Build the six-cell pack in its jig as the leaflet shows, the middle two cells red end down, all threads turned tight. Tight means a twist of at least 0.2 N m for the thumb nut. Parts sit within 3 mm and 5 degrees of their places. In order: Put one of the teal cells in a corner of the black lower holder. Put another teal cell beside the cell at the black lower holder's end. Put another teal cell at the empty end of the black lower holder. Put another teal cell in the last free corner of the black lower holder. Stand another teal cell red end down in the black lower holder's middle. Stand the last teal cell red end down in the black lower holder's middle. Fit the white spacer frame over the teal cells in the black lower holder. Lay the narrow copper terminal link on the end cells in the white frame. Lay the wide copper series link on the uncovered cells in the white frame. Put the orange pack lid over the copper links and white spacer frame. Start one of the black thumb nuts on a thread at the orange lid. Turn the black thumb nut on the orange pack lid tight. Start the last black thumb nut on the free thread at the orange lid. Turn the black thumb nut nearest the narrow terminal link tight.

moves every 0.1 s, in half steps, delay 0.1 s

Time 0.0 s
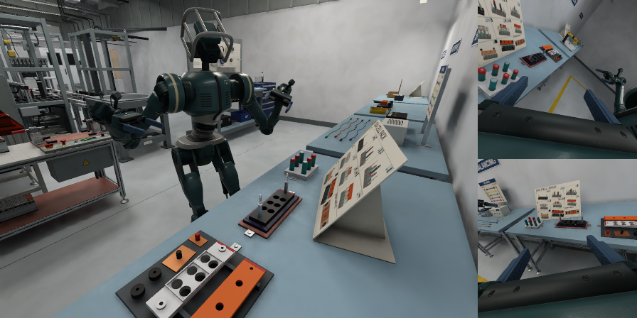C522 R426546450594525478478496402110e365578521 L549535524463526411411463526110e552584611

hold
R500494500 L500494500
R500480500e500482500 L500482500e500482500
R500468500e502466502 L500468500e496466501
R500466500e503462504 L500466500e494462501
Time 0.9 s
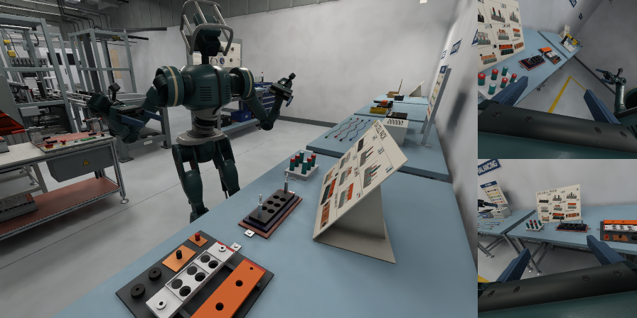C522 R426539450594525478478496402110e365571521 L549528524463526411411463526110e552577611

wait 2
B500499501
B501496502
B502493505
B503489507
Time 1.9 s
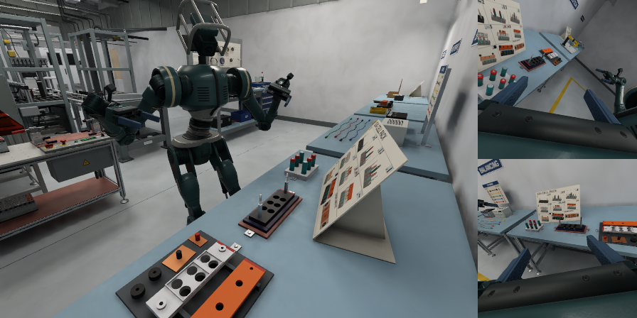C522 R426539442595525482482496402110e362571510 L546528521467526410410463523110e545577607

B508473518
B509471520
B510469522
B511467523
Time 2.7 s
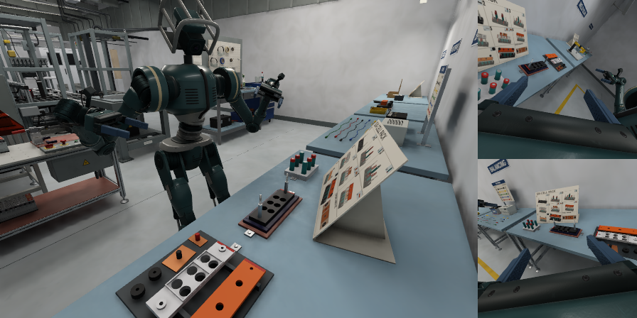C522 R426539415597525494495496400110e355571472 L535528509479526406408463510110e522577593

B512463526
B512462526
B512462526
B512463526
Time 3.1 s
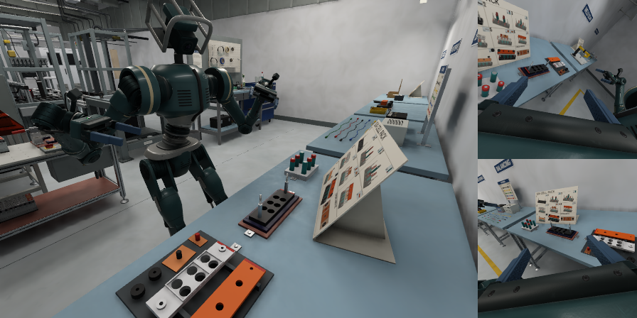C522 R429539398597525502503496400110e353571449 L530528500486526405407463503110e510577584

B512464525
B511465524
B510467523
B510469521
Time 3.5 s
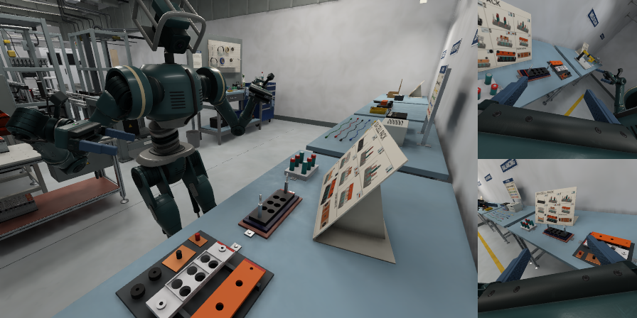C522 R432539383596525509511496401110e353571429 L525528492494526404407463496110e500577575

B510471520
B508473518
B507476516
B507479514
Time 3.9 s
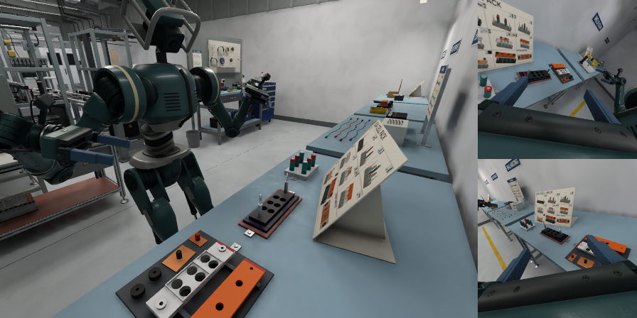C522 R436539371596525515517496401110e353571412 L522528486499526404408463490110e492577566

B506482513
B504485510
B503488508
B502492505
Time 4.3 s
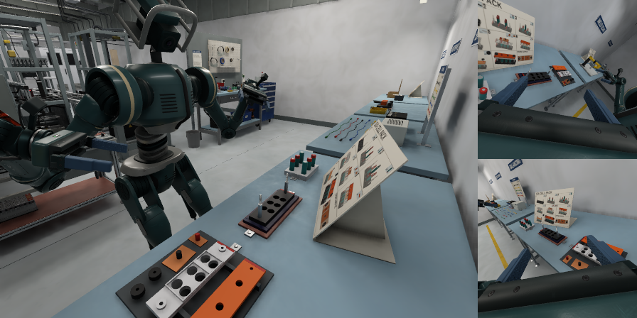C522 R438539364595525518520496402110e354571403 L520528481503526404408463487110e488577562

B501496503
hold
hold
hold
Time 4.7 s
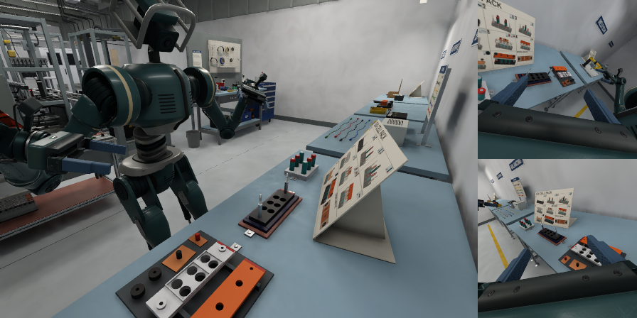C522 R439539362595525519521496402110e354571402 L520528481504526404408463486110e487577561

hold
hold
R502500498
R504502491496502499500
R509502482489504496500
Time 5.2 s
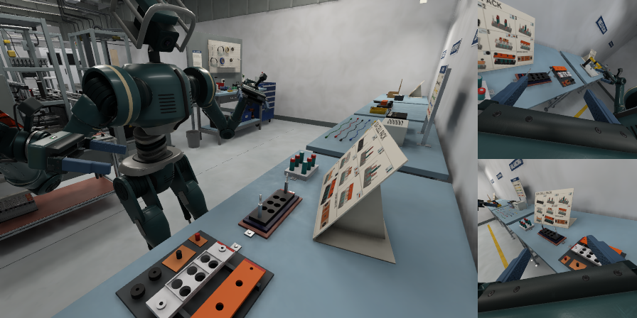C522 R439539361595525518520495402110e355571402 L520528481504526404408463486110e487577561

R515504473485506495500
R522506463481508495500
R526506454475510495500e512502486
R529506446468512494500e513504483
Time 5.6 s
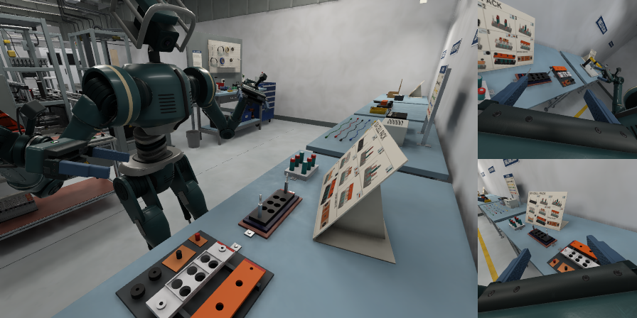C522 R444540354597523509514479403110e357572399 L520528481504526404408463486110e487577561

R533508437460514493500e519506480
R538508430454516494500e523508480
R541508423449518497500e526508477
R542506419443520500500e528508474
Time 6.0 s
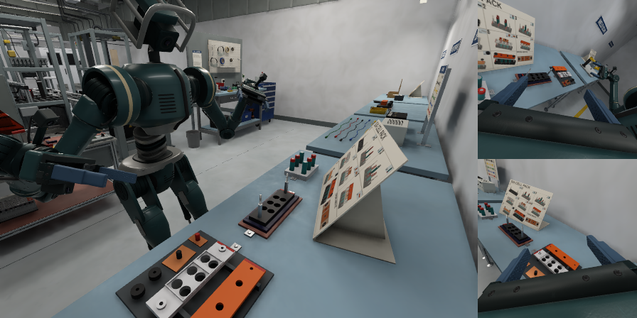C522 R452542338598519491502447415110e362574394 L520528481504526404408463486110e487577561

R543504415436522504500e529506472
R545500414428522507500
R545494414421522511500
R545488416413524516500
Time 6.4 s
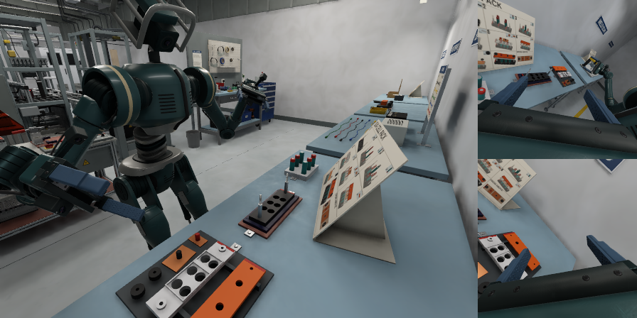C522 R462542320593512467496411455110e370575387 L520528481504526404408463486110e487577561

R547480422406524521500
R548472432401524527500e540498466
R551462444396524530500e544496465
R555450455388524533500e544492465
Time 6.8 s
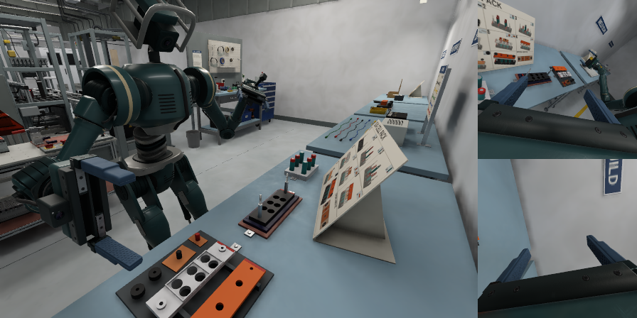C522 R473536305585496447512404526110e378574379 L520528481504526404408463486110e487577561

R558442471383526536500
R561436491379528539500
R565432510375528540500
R567434532373526538500
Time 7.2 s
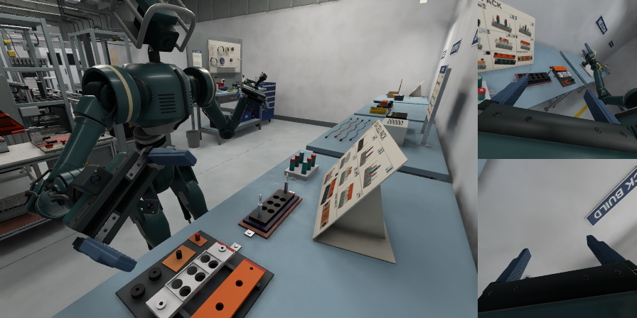C522 R486522302578469446545468584110e387570371 L520528481504526404408463486110e487577561

R571440552369526539500
R574450570368526535500
R573464586365522529500e531472470
R565480598368516523500
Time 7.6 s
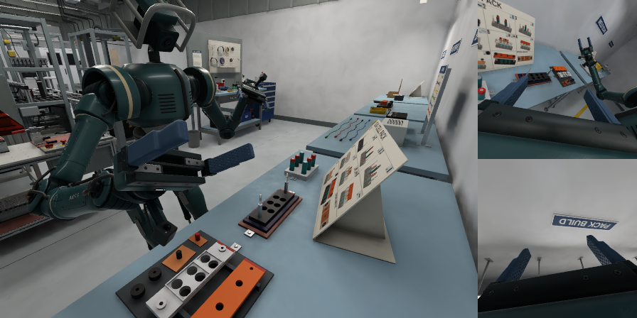C522 R503511317582448476556561556110e396565365 L520528481504526404408463486110e487577561

R550496603375504517500
R534512606381494514500
R522528606378488512500e507460470
R512550599378486511500e509462474
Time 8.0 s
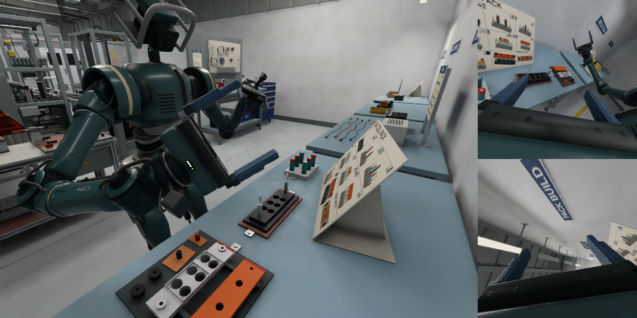C522 R511513340587457525548585480110e398557358 L520528481504526404408463486110e487577561

R503570581384482509500e503458475
R489584559390476510500
R474596537396472511500
R463598517407470513500
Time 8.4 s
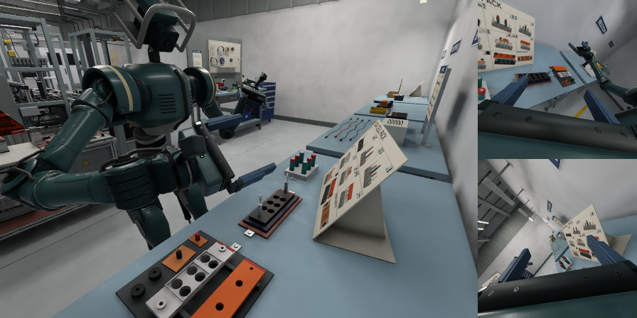C522 R509531354581501559552547428110e399548353 L520528481504526404408463486110e487577561

R453594499417470515500
R448588483428470517500
R445578476437470520500
R442566470447474520500
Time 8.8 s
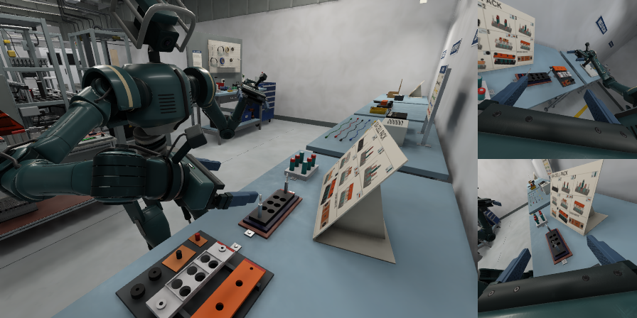C522 R498550351564545562565511425110e398541350 L520528481504526404408463486110e487577561

R441554466457476518500
R447542467465478519500
R454534470473482517500
R461526475478484514500
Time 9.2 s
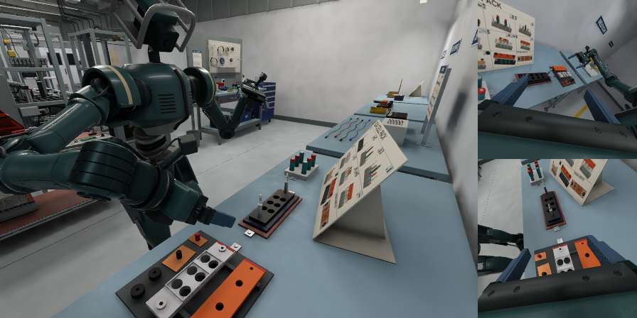C522 R487560344546570555576501435110e396536349 L520528481504526404408463486110e487577561

R468518482484488511500
R479510488491494506500
R491504494496498503500
hold
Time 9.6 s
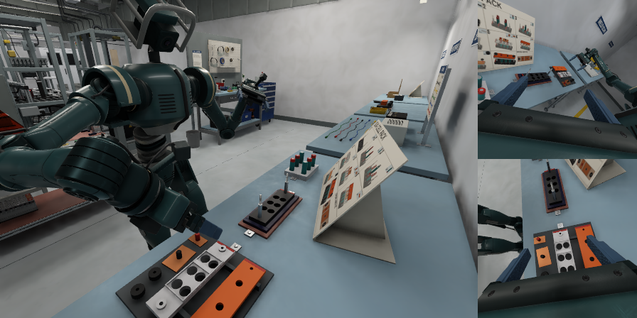C522 R481563341539576551580500440110e395535349 L520528481504526404408463487110e487577561

hold
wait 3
L497496496498502498500
L495486493493506495500e502498500
L492476487486508492500e504496501
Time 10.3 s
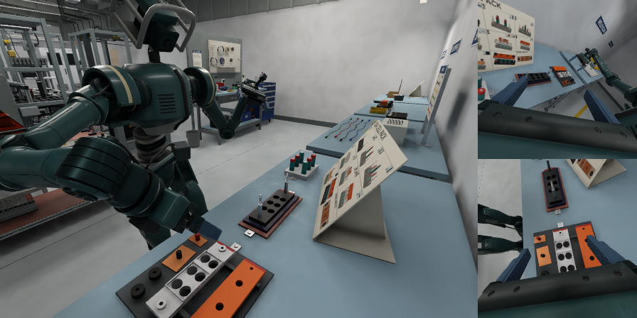C522 R482563341539576552580500440110e396535349 L520527480503525403408464488110e487576561

L487466484482512491500e506496501
L483456483477514488500e510496500
L482446481471516485500e510496500
L480438481465516486500e512496498
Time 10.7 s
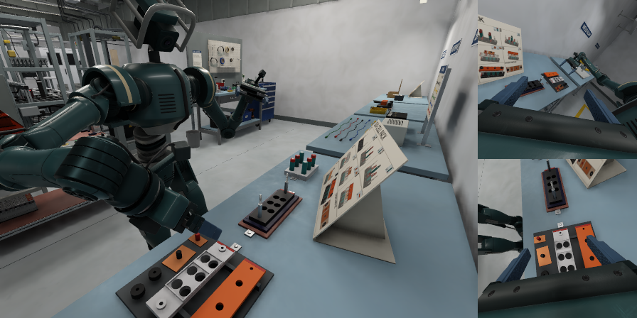C522 R482563341539576552580500440110e396535349 L517519477495510401404471502110e490575561

L481428485459516487500e512494498
L484422489455514488500e514494497
L491416496451508489500e514492497
L502414500450504493500e516492499
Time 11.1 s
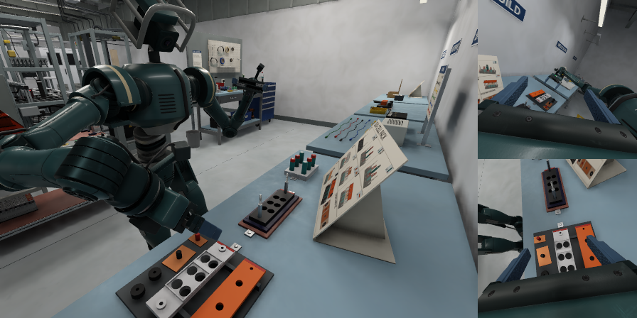C522 R482563341539576552580500440110e396535349 L513503474484480403403484520110e493574561

L513414506449498497500e518490499
L530418509450492503500e518490499
L549426511453484511500e518490499
L565440510457476518500e516490497
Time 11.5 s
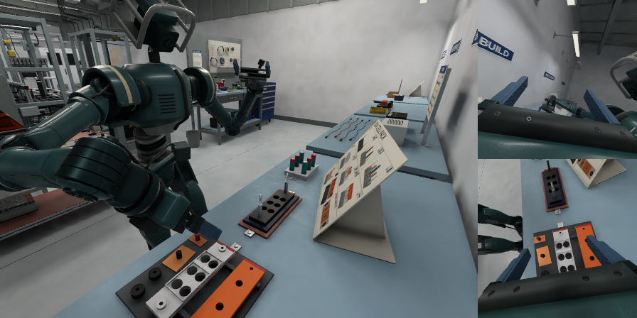C522 R482563341539576552580500440110e396535349 L518484475487446417402493520110e498571561

L581456507466470525500e516488499
L598478502477464529500e518486499
L607502494488462533500e518486499
L611528485499460539500e518484501
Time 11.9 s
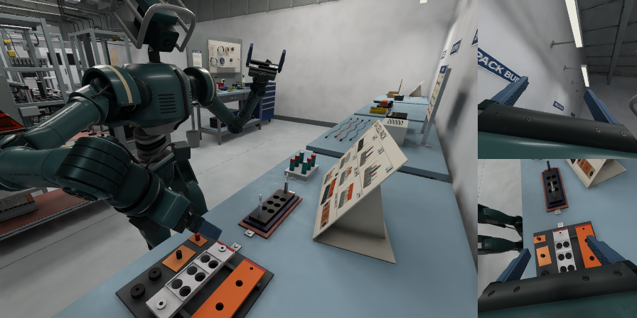C522 R482563341539576551580500440110e396535349 L537477476517430431403477500110e502568560

L612554479512458541500e519482503
L607582472528458542500e517482503
L596602470540462541500e516482501
L578620471548468540500e515482503
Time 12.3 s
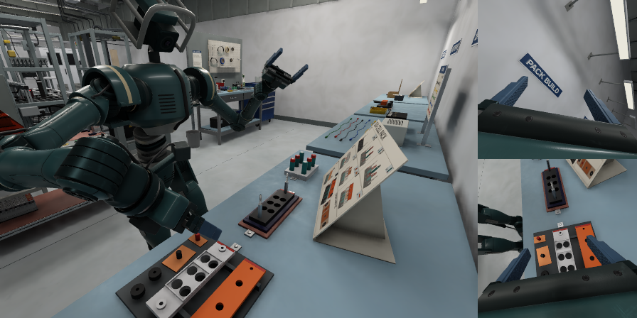C522 R482563341539576551580500440110e396535349 L561491471557450435419452466110e505564560

L560634475556474538500e515482503
L543640480560482538500e515482503
L524642487563490535500e515482503
L507638495565496533500e513482504
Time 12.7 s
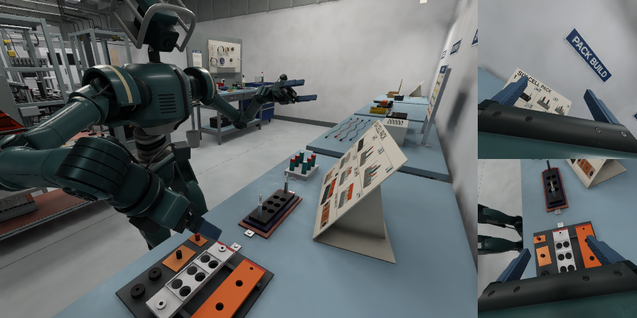C522 R482563341539576551580500440110e396535349 L573520466576498436442454433110e508561561

L493630503564500529500e513482502
L482618512560506527500e511484502
L475606517555510524500e511486502
L473590519549512521500e508488501
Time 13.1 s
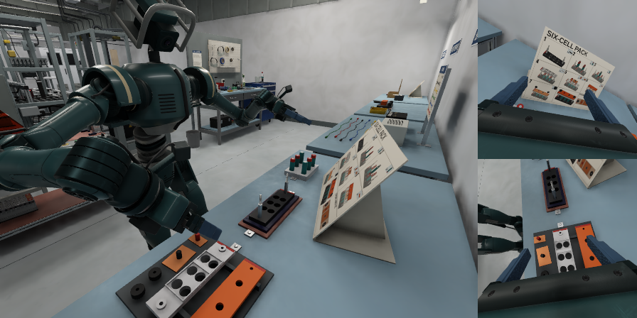C522 R482563341539576552580500440110e396535349 L570548468571543444448478417110e510558562

L471576522542512521500e508490501
L473560521536512518500e506492499
L477546519529510513500e506494499
L480534514522508510500e504496499
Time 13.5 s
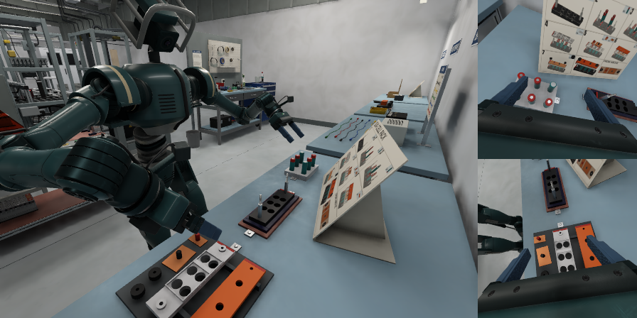C522 R482563341539576552580500440110e396535349 L564563472558568455442496418110e512556562

L486522511514506508500
L495508505
L498502502502500502500
L500500500
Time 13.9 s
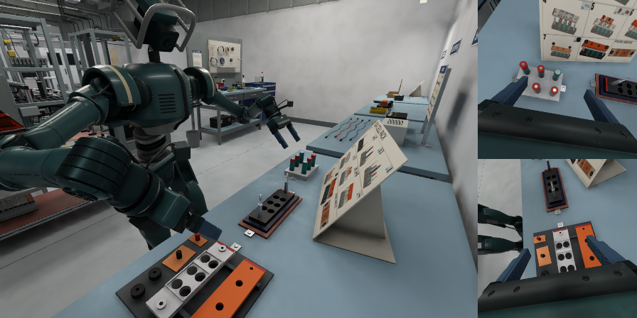C522 R482563341539576552580500440110e396535349 L562567474553574459440500420110e512555562

hold
hold
L502510500500500500460
L502520498500500500460
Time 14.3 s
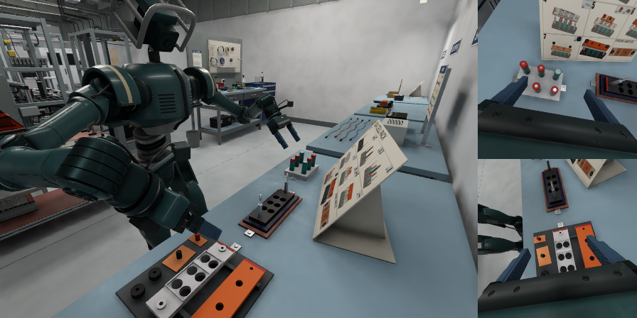C522 R482563341539576552580500440110e396535349 L562568474553574460440500420109e512555562

L503526495500500500460
L503530495500500500460
L503532495500500500460
L502530498500498500460
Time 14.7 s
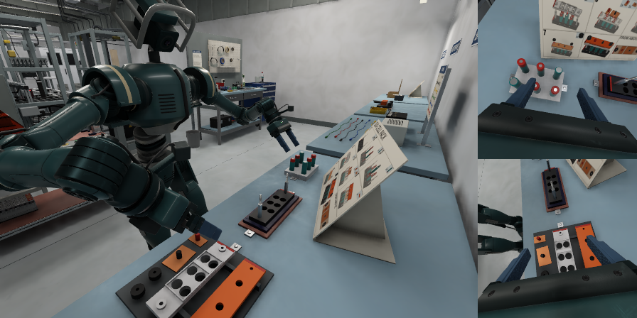C522 R482563341539576552580500440110e396535349 L563574473553575460440500420073e510557562

L502526498502498500466
L502522498
L502514498
L502508500
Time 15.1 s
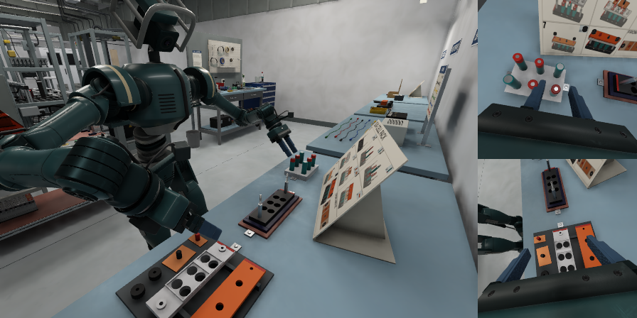C522 R482563341539576552580500440110e396535349 L563579473554575461441501420037e509559562

L502504500
L500502500
hold
hold
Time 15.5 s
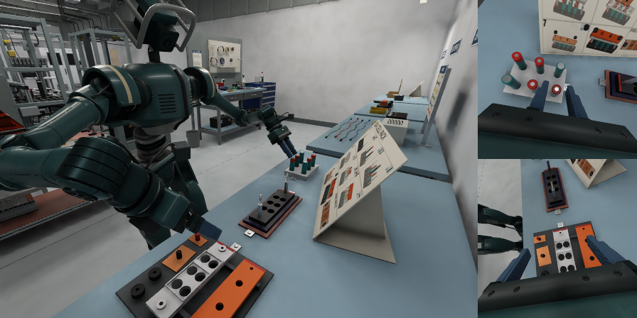C522 R482563341539576552580500440110e396535349 L563580473554575461441501420034e509559562

hold
L502508500500500500495
L504516497
L503526495
L505532495498502500500
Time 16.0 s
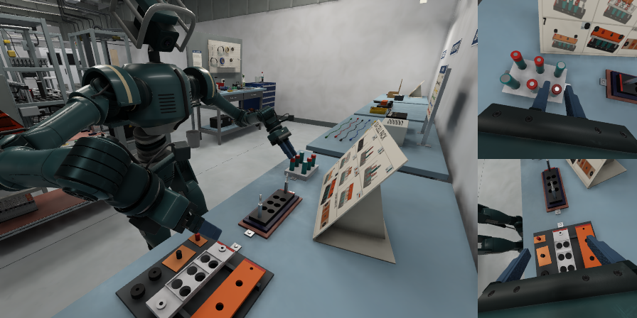C522 R482563341539576552580500440110e396535349 L564582473554575461441501420029e509560562

L505528495
L504516497e493512495
L502508498
hold
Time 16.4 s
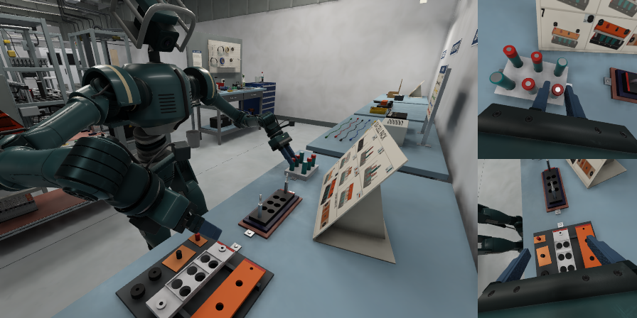C522 R482563341539576552580500440110e396535349 L565588472553575460440500420029e507562561

hold
L500500500500500500482
hold
hold
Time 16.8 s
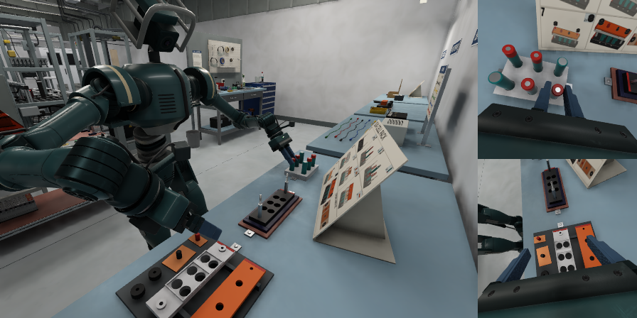C522 R482563341539576552580500440110e396535349 L565588472553575460440500420021e507562561

hold
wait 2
R500500500500500500462 L500488500
L500474500
L498462500
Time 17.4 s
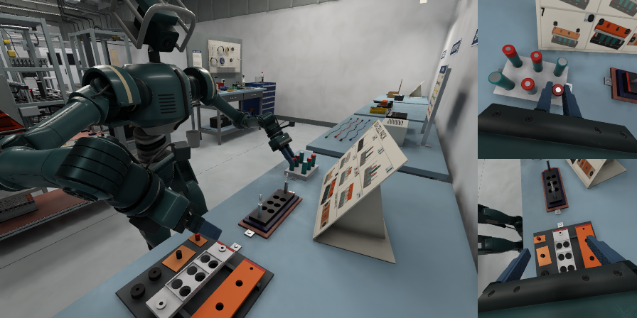C522 R482563341539576552580500440103e396535349 L565586472553575460440500420020e508561561

L495454495
L484460479
L468474457
L452488438
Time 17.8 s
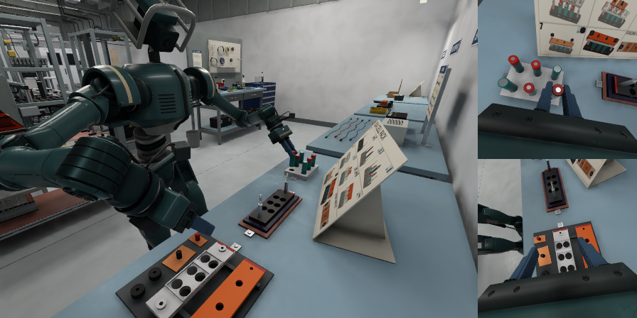C522 R482563341539576551580500440072e396535349 L562578468553575460440500420020e511561556

L441494425
L436498418e503534416
L438498418498500498500e498532413
L436498418e496526413
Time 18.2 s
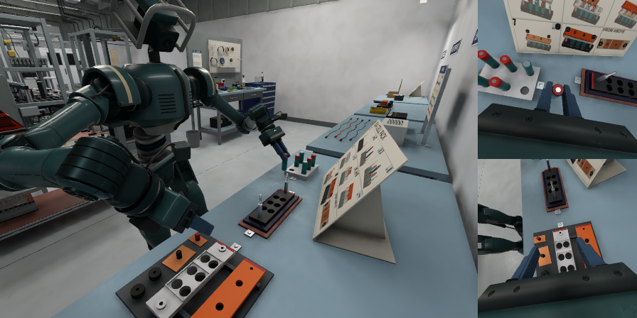C522 R482563341539576551580500440072e396535349 L549577452553575460440500420020e513568538

L436498418e494520412
L436498418e491514410
L438498420e488510413
L436498418e484506412
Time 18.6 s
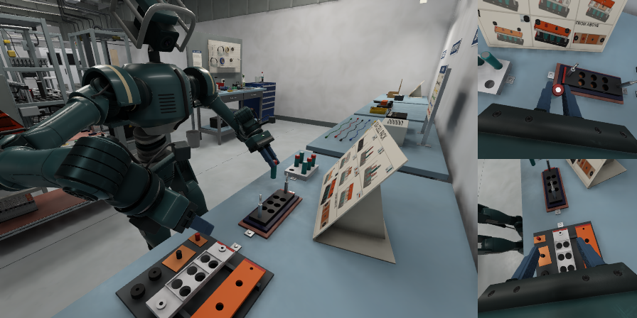C522 R482563341539576551580500440072e396535349 L536577433554574460440500420020e511571518

L436498420e478502415
L438500420e474498415
L444498419e473494420
L463498423
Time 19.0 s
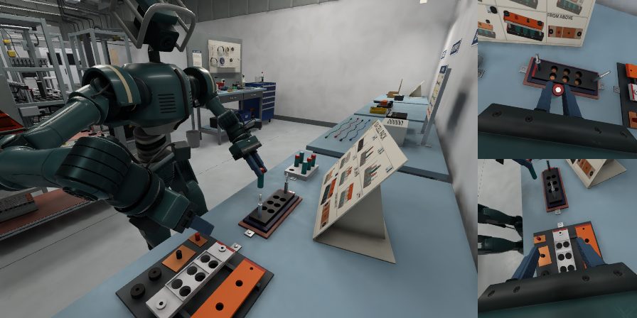C522 R482563341539576551580500440072e396535349 L522577415554575460440500420020e505570499

L489498429498502500500
L518498442
L538500452
L547500459
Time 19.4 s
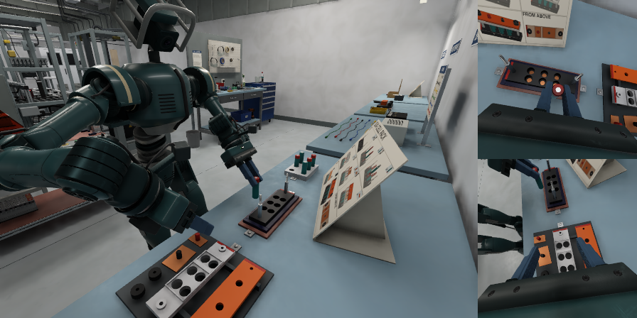C522 R482563341539576551580500440072e396535349 L522577401553575460440500420020e504566489

L546500465
L534504477
L522508486500500498500
L511510494
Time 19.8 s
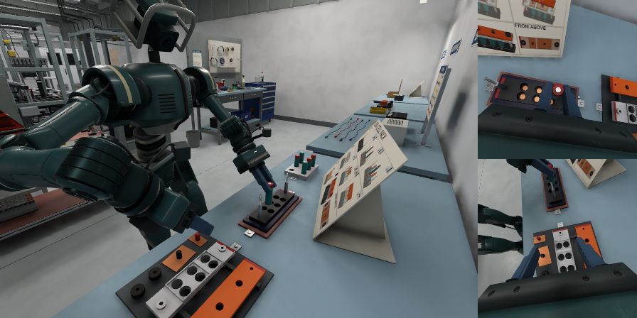C522 R482563341539576551580500440072e396535349 L530578394553574460440499420020e505562486

L504508497
L502506500
hold
hold
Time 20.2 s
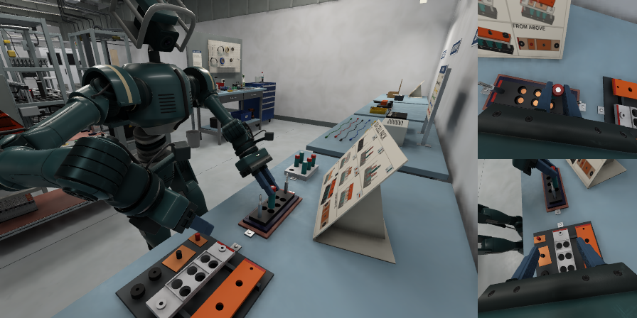C522 R482563341539576552580500440072e396535349 L531579393554574460440500420020e505562486

L500502502
hold
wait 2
L500506500502500502500
L500514500
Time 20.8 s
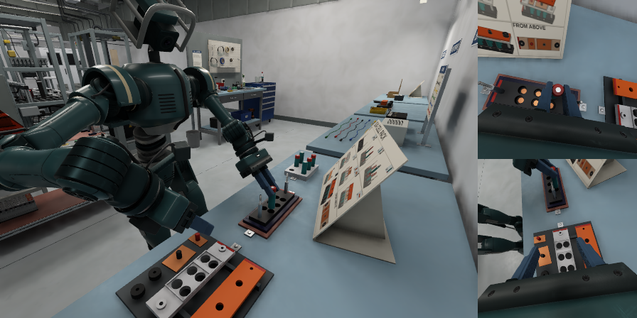C522 R482563341539576552580500440072e396535349 L531580394554574460440500420020e505563486

L500516500502498502500
L500516502
L500514500
L500516500
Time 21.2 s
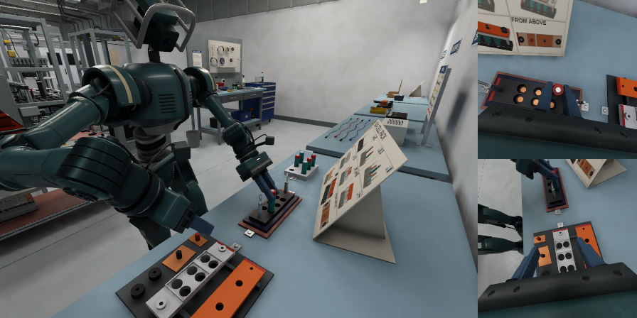C522 R482563341539576552580500440072e396535349 L531583394553575461441501420020e504563486

L500518500
L500518500
L500512500
hold
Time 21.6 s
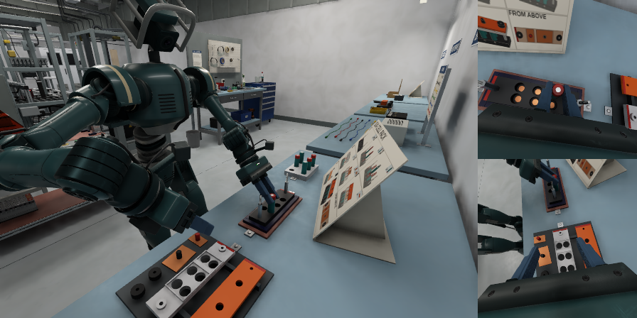C522 R482563341539576552580500440072e396535349 L532587394553575461441501420020e504564487

hold
L500502502500500502510
L500502502500500502508
hold
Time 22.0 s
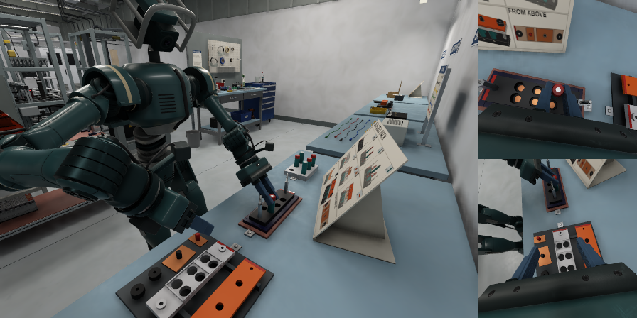C522 R482563341539576552580500440072e396535349 L532587394553576461441500420028e504565487

hold
L500492498
L500480498
L500460502e503492493
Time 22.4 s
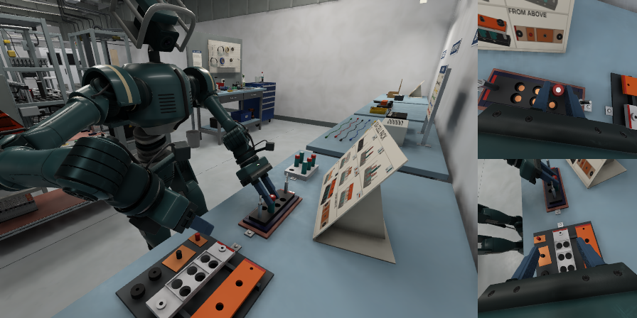C522 R482563341539576552580500440072e396535349 L532585394553576461441500420028e504564487

L501436506
L511434526500500500506
L527450556
L539474580500500498500
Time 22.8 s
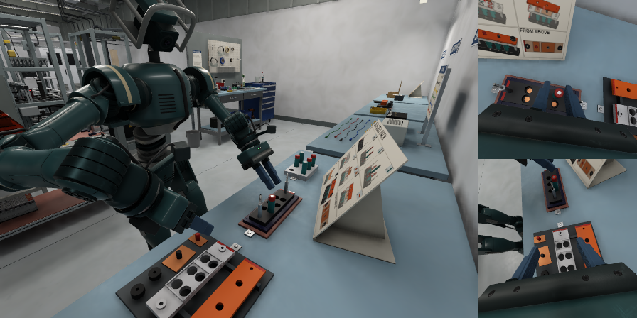C522 R482563341539576552580500440072e396535349 L534572400553576461440500420034e508562489

L543492590
L542502592e522522583
L543504592e516520585
L544504594e514514589
